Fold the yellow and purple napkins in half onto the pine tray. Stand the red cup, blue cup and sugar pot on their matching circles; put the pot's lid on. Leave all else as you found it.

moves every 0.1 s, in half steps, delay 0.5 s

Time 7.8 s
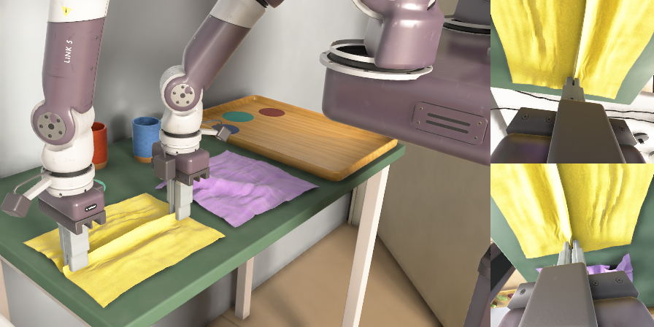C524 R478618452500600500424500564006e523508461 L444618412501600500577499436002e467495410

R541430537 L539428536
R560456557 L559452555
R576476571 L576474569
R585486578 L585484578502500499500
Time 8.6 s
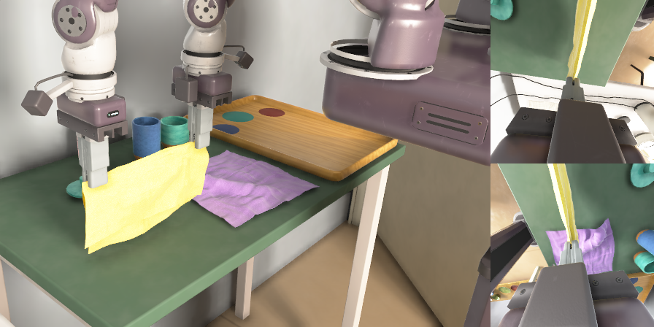C524 R487587461500600500424500565002e529475466 L453587420500600499577499436002e479465414

R588492581 L591490582502498499500
R588492581 L591490582
R588492581 L592492579
R588492581 L590490580
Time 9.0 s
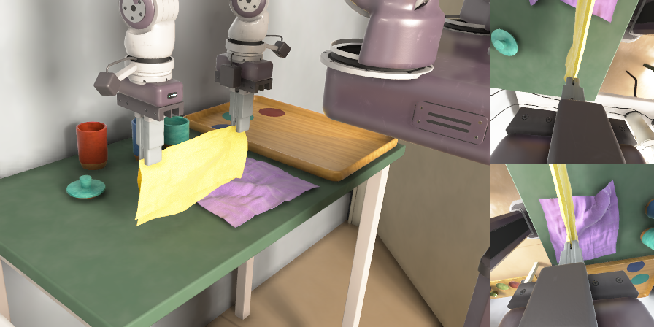C524 R505585478500600499424500564002e536466476 L470585436500600500577500436002e488461426

R587492579e539482568 L590490580501500497500e541496528
R587490579e542484569 L590490580
R583492575 L587492575
R572494567 L576492567
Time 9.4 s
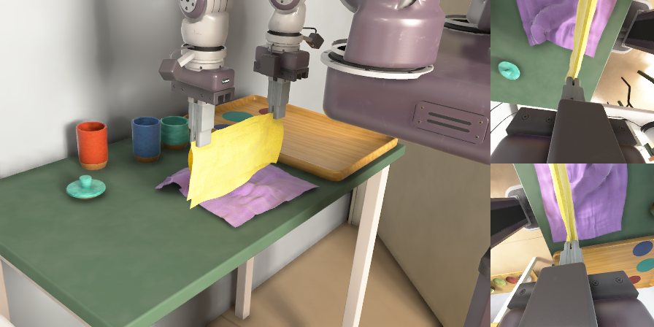C524 R525583497500600499423501564002e545459491 L491583455500600500577500437002e503458442

R554496549502498499500 L558494547
R533494530 L535494529
R515496512 L516496510
hold
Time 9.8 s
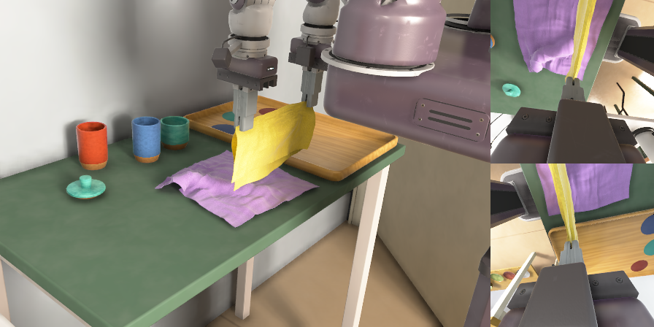C524 R541582511500600499423501564002e552456502 L506581470500600500577500437002e514457450

L501500497
hold
hold
hold
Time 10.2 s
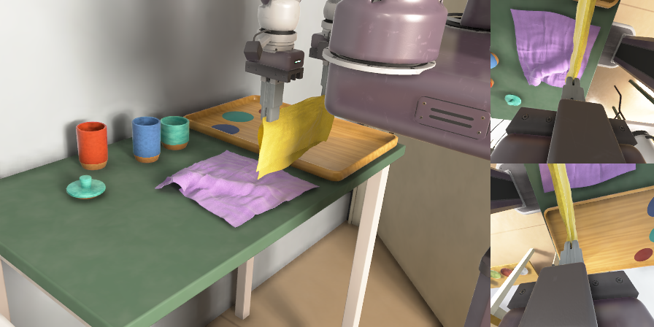C524 R551581520500600499423501563002e560455511 L516580479500600500577500437002e524457455

B500499500
R501498497 B500493500
B500480500
B500465500
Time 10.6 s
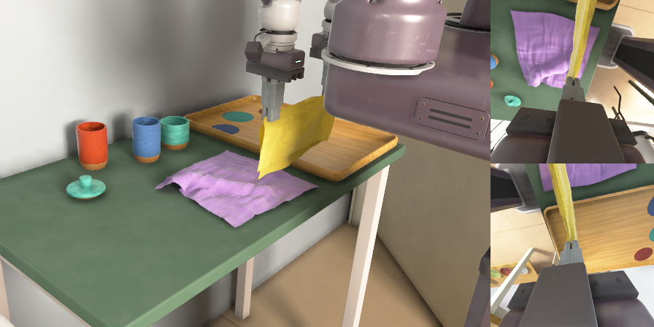C524 R551581520500600499423501563002e560455511 L516580479501600500577499437002e524457455

B500452500
B500444500
B501439500
B501439500
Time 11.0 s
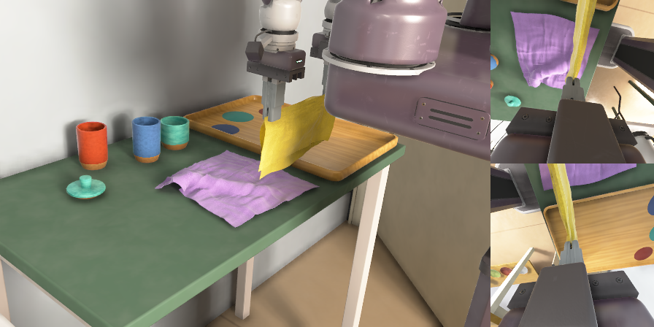C524 R551581521501600500423501563002e561455512 L517580480501600500577499437002e524457456

B500443500
B500451500
B500461500
B500474500
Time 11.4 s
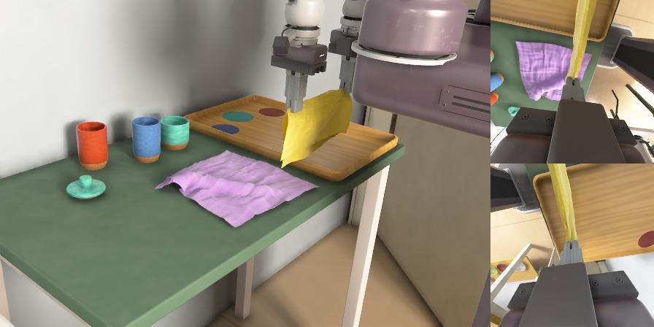C524 R565581537500600499423501564002e572455526 L531580496500600500577500437002e536457470

B500489500
hold
hold
hold
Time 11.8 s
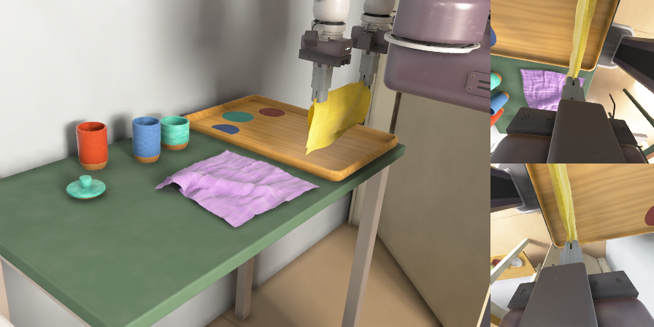C524 R579581555500600499423501563002e587455544 L545580514500600500577500437002e550457488

hold
hold
hold
hold
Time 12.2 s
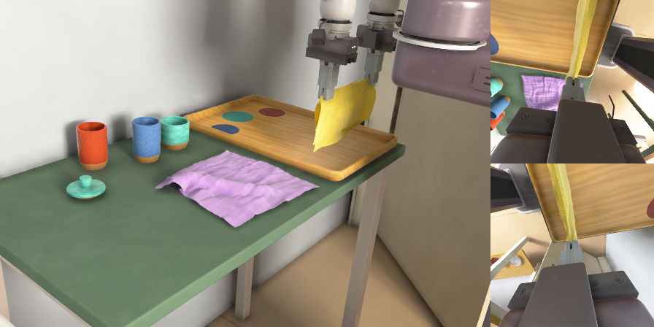C524 R581581558501600500423501563002e591455549 L547580517501600500577499437002e554457493

hold
R496506497 L496506497
R493516499500502500500 L493516499500502500500
R487530505 L485530505
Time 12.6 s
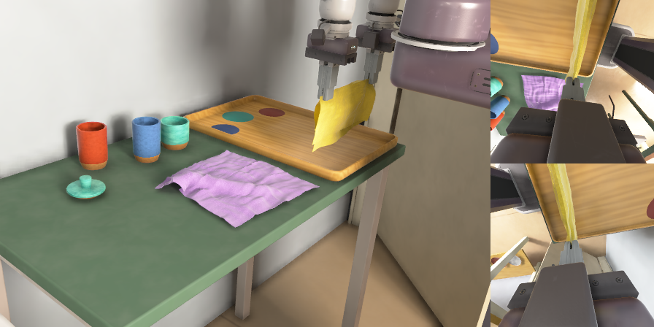C524 R582581559500600499423501564002e591455550 L547580517500600500577500437002e555457494

R478540514 L475540513
R469546523 L466546522
R460546532 L459546530
R454540537 L456542536
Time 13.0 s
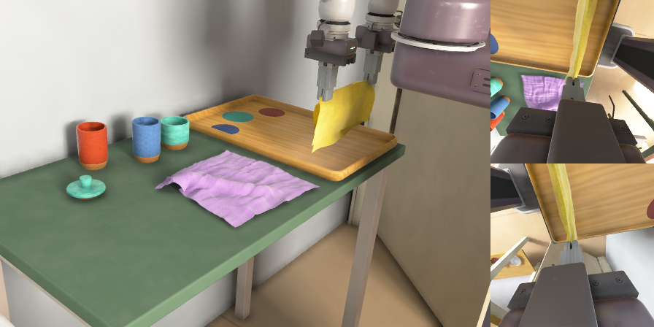C524 R581583558501600499423501564002e590456550 L547582517501600500577499436002e554459495

R451534541 L451536541
R451532541 L449532541
R449532541 L447532541
R448532542 L448532542
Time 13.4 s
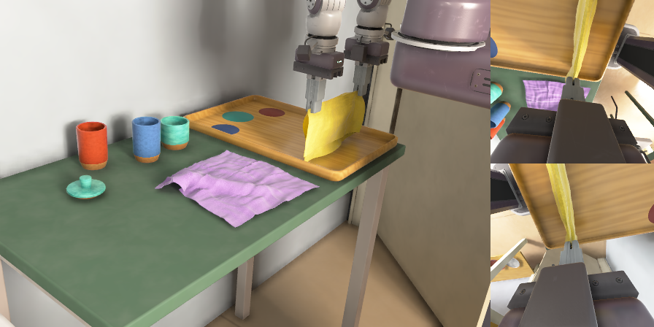C524 R575592563501600499423501564002e584466555 L540591522501600499577499436002e548468500

R448530542 L448532542
R448530542 L446532543
R449532541 L446532543
R449532541 L448532542
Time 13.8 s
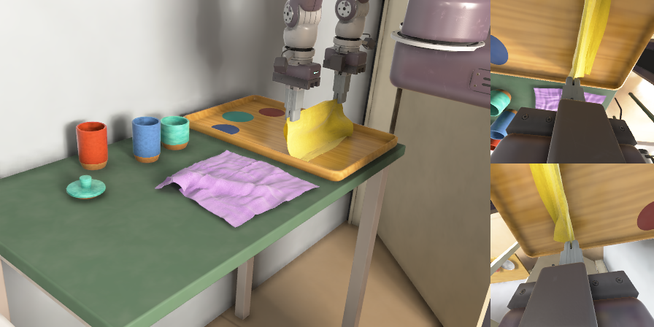C524 R566599571501600499423502564002e580473558 L531598530501600499577499436002e544476503

R449530541 L449530541
R453528540 L452528538
R459526534 L457524535
R470518524 L470516524
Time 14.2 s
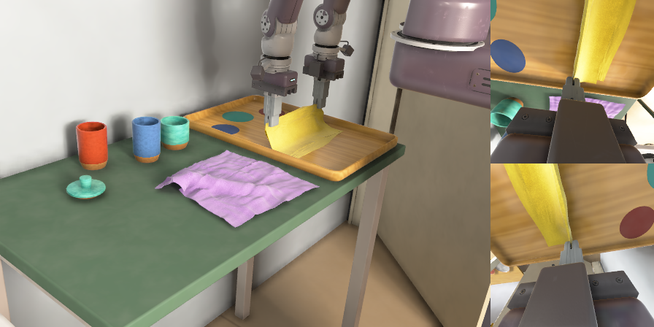C524 R554606580501600499423502564002e576483561 L520606539501600499577499436002e538487506

R483508515503500501528 L480508514501500502528
R494502505 L491502505
hold
hold
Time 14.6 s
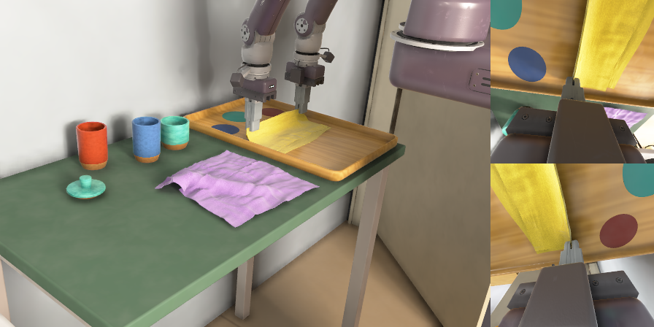C524 R544613589501600499423502564002e573495564 L510613547501600499577498436002e533501507

R499496498
R500490500 L500492500
R500480500 L500480500
R501462497 L501462497
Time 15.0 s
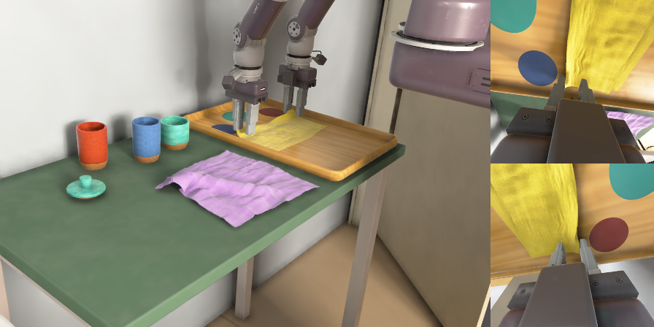C524 R541615591501600500423501564030e572502564 L506615550501600500577499436030e531508508

R505444493 L507444492
R517428485 L517428485
R528420477 L528420475
R535420471 L534420469
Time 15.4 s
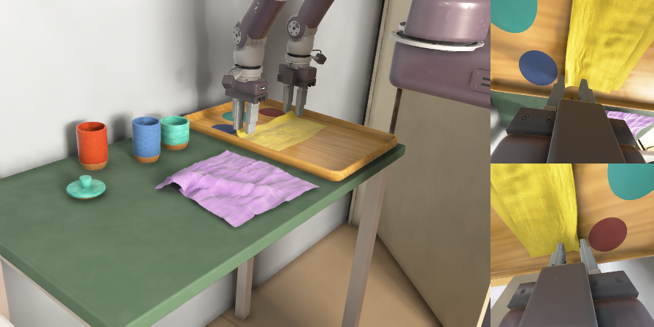C524 R540614592501600500423501564030e572500564 L506613551501600500577499436030e532507508

R536430468 L536430468
R528450475 L528450475
R519470484 L519470484
R507484492 L510484493
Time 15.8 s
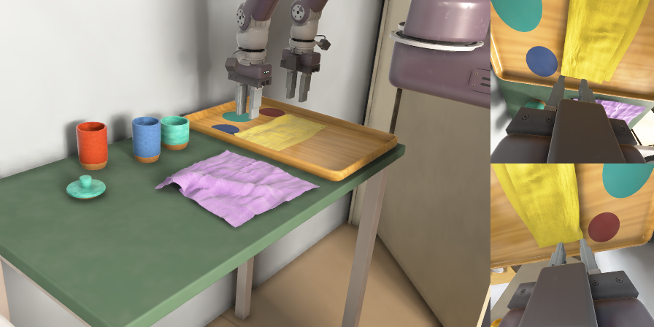C524 R542603590500600500423500564030e573491563 L508602549500600500577500436030e532496507

R503494496 L503494496
hold
hold
hold
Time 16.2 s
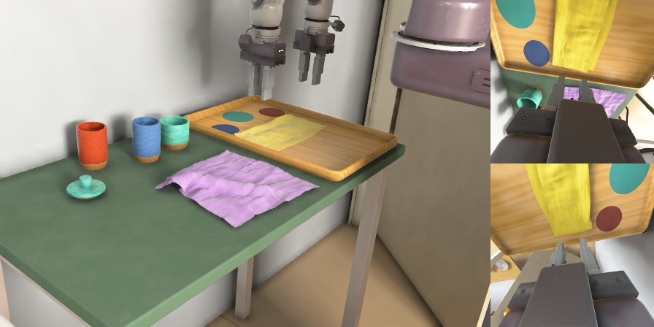C524 R549589585500600500423500564030e578474559 L514589543500600500577500436030e537479503

hold
hold
R498498496
hold
